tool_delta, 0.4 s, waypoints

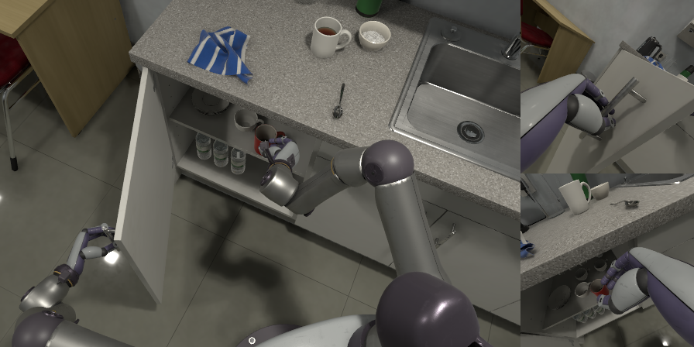R 85 1080 683, -49 63 60, 84 15 52, 21, tips 17 33 137, 24 70 138, 6 70 138, -13 70 133. L -321 1174 431, 88 30 37, 38 1 -92, 5, tips 16 -40 137, 23 -62 138, 5 -62 138, -13 -63 134. Camera 1911, 5 88 48, 100 -6 0

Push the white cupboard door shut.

R560496425523497500501t500500500i500500500m500499500r500499500 L530537595503501499501t501500500i500500499m500500499r500499501
